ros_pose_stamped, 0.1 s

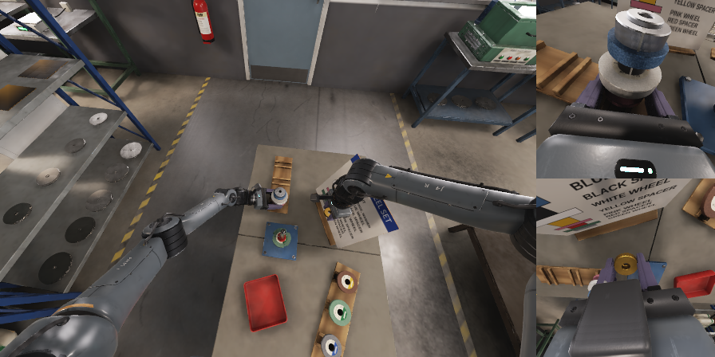R 492 -182 182, 0 0 -100, -95 -31 0, 39. L 571 28 30, 27 -90 -34, -96 -29 0, 69. Base. Camera 224 12 859, 48 9 -87, 19 -98 0
right_pose: {position: {x: 0.4916, y: -0.1816, z: 0.1820}, orientation: {x: -0.810, y: 0.587, z: 0.000, w: 0.000}}
right_gripper: {position: 0.0388}
left_pose: {position: {x: 0.5714, y: 0.0277, z: 0.0304}, orientation: {x: 0.659, y: -0.488, z: 0.460, w: 0.342}}
left_gripper: {position: 0.0687}
base: {forward: 0.0000, left: 0.0000, turn_left: 0.000}

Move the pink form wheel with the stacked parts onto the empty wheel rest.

right_pose: {position: {x: 0.4923, y: -0.1816, z: 0.1825}, orientation: {x: -0.810, y: 0.587, z: 0.000, w: 0.000}}
right_gripper: {position: 0.0288}
left_pose: {position: {x: 0.5714, y: 0.0276, z: 0.0305}, orientation: {x: 0.658, y: -0.487, z: 0.460, w: 0.342}}
left_gripper: {position: 0.0937}
base: {forward: 0.0001, left: 0.0000, turn_left: 0.000}
